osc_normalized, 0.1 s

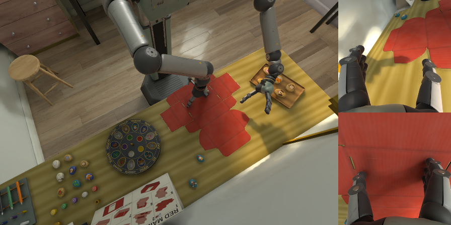R 492 -20 17, 1 1 -100, -20 98 1, 126, tips 0 -78 144, 23 75 146, 0 75 146, -23 75 146. L 715 216 75, 45 -82 -34, -83 -26 -49, 126, tips 0 76 145, 23 -74 147, 0 -74 147, -23 -74 147. Base. Camera 804 -358 976, -31 13 -94, 49 87 -4

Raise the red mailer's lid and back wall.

[-0.077, 0.002, 0.001, -0.001, -0.001, -0.013, -0.91, 0.000, 0.008, 0.000, 0.000, 0.000, 0.000, 0.000, -0.007, 0.002, 0.000, 0.000, 0.000, 0.002, 0.002, -0.003, 0.005, 0.000, 0.006, -1.00, 0.000, 0.000, 0.000, 0.000, 0.000, 0.000, 0.000, 0.000, 0.000, 0.000, 0.000, 0.000, 0.000, 0.000, 0.000]
